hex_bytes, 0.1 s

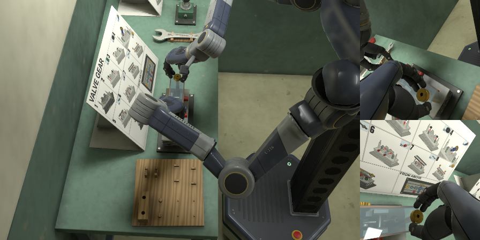R -14 1077 911, 0 100 0, -83 0 56, 28, tips 15 24 124, 24 66 125, 6 68 125, -10 43 57, -22 42 52. L -23 1077 713, 0 100 0, -53 0 -85, 28, tips 17 -25 124, 24 -68 125, 6 -68 125, -10 -40 60, -21 -39 55. Base. Camera 1217, 0 83 56, 100 0 0

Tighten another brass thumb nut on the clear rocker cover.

8077FA8018017F8558B5C8008008008008008008008008008008008008008008008008008007F47ED555B648008008008017F07F980080080080780D80A800800800800800800
